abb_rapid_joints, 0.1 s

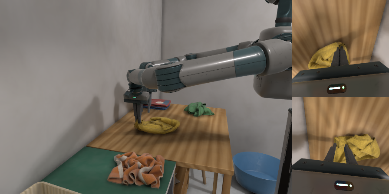R joints 77 22 -86 73 -97 81 -42, 710 -97 848, -1 11 -99, -100 -4 0, 34. L joints 77 21 -89 74 -94 74 -38, 701 59 837, 0 -21 -98, 100 0 0, 3. Torso joints 713. Base. Camera 334 1135 1254, 28 -93 -24, -96 -29 1
T_ROB_R: MoveAbsJ [77.2,21.5,-85.9,72.7,-97.1,81.1,-41.6], vmax, fine, tool0;
T_ROB_R: g_MoveTo 34.5;
T_ROB_L: MoveAbsJ [77.1,21.1,-88.7,74.2,-93.6,73.7,-38.0], vmax, fine, tool0;
T_ROB_L: g_MoveTo 2.7;
Set_torso [712.8];
Set_base [0.0,0.0,0.0];

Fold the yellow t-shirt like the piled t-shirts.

T_ROB_R: MoveAbsJ [75.8,17.5,-87.6,68.7,-99.3,80.0,-40.6], vmax, fine, tool0;
T_ROB_L: MoveAbsJ [75.3,24.0,-87.4,74.4,-92.4,71.3,-41.5], vmax, fine, tool0;
T_ROB_L: g_MoveTo 0.0;
Set_base [0.0,0.1,0.0];
